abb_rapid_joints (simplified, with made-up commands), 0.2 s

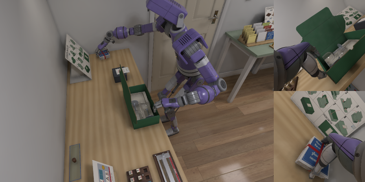R joints 72 49 -36 40 77 -48 -42, 597 -526 832, 2 -12 -99, 98 20 0, 96, tips 15 -17 121, 21 113 121, 4 107 125, -12 106 120. L joints -14 31 53 123 88 -59 -40, 336 412 943, 39 -13 -91, -86 28 -42, 65, tips 15 -7 124, 21 -87 125, 4 -87 126, -13 -88 122. Torso joints 447. Base. Camera 651 1043 1820, -17 -68 -71, -96 27 -2
T_ROB_R: MoveAbsJ [71.9,49.2,-35.8,39.6,76.9,-47.7,-41.9], v10, fine, tool0;
T_ROB_R: g_MoveTo 96.0;
T_ROB_R: Set_thumb [15.5,-17.3,121.0];
T_ROB_R: Set_index [21.1,112.7,121.3];
T_ROB_R: Set_middle [3.6,106.7,124.5];
T_ROB_R: Set_ring [-12.4,105.7,120.4];
T_ROB_L: MoveAbsJ [-13.9,31.0,52.9,123.1,88.4,-59.0,-40.4], v10, fine, tool0;
T_ROB_L: g_MoveTo 64.8;
T_ROB_L: Set_thumb [14.7,-7.2,124.5];
T_ROB_L: Set_index [20.6,-87.0,125.1];
T_ROB_L: Set_middle [3.5,-87.1,125.6];
T_ROB_L: Set_ring [-12.7,-87.6,121.6];
Set_torso [447.1];
Set_base [0.0,0.0,0.0];

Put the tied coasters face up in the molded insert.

T_ROB_R: MoveAbsJ [71.9,49.1,-35.9,39.3,76.8,-47.8,-42.1], v20, fine, tool0;
T_ROB_R: g_MoveTo 94.8;
T_ROB_R: Set_thumb [15.5,14.7,127.0];
T_ROB_R: Set_index [20.1,92.6,126.3];
T_ROB_R: Set_middle [3.6,101.7,124.5];
T_ROB_R: Set_ring [-12.4,102.7,121.4];
T_ROB_L: MoveAbsJ [-13.9,31.1,52.8,123.2,88.3,-59.0,-40.3], v10, fine, tool0;
T_ROB_L: g_MoveTo 64.7;
T_ROB_L: Set_thumb [14.9,-7.5,124.9];
T_ROB_L: Set_middle [3.6,-87.3,125.6];
T_ROB_L: Set_ring [-12.2,-87.7,121.7];
Set_base [-0.1,0.1,0.0];
